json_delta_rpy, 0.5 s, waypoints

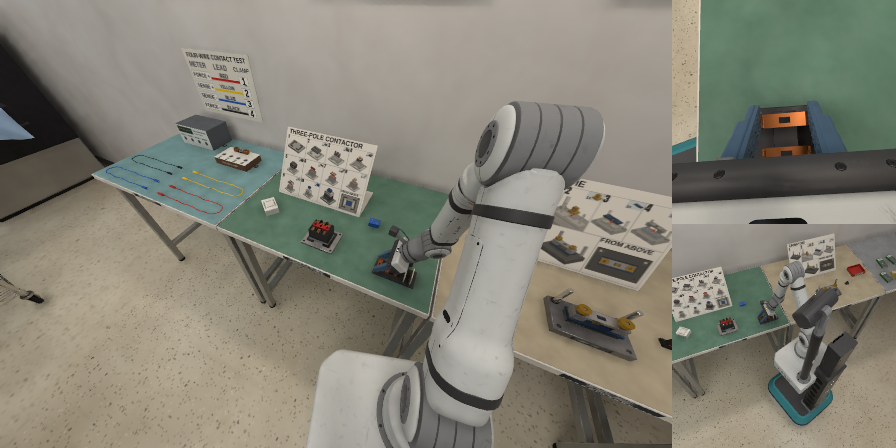R 466 78 29, 17 57 -80, 96 -28 1, 44. Base. Head 9 46. Camera 4 162 687, 68 10 -72, 15 -99 0

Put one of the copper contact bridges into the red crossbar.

{"arm": {"position": {"x": 27.3, "y": 61.7, "z": 65.2}, "rotation": {"roll": -0.9, "pitch": -4.2, "yaw": 2.5}, "grip": 0.33}, "base": {"forward": 0.0, "left": 0.0, "turn_left": 0.1}}
